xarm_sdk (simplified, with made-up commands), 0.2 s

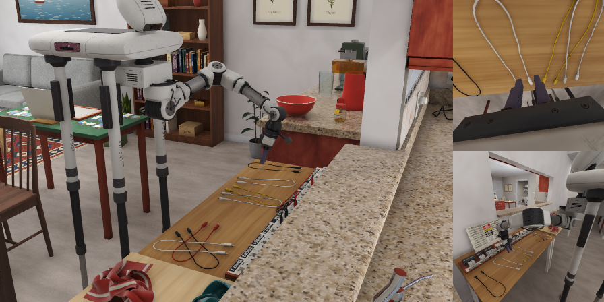R 594 264 843, -23 -11 -97, 22 -97 6, 24. Base. Camera 1321 -1523 1564, -43 84 -33, 89 45 -1
arm.set_servo_cartesian([593.9, 263.6, 842.8, 176.7, 14.5, 11.8])
arm.set_gripper_position(183)
base.move(0.0, 0.0, 0.0)

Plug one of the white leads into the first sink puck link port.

arm.set_servo_cartesian([551.3, 259.7, 817.6, 177.1, 29.8, 14.5])
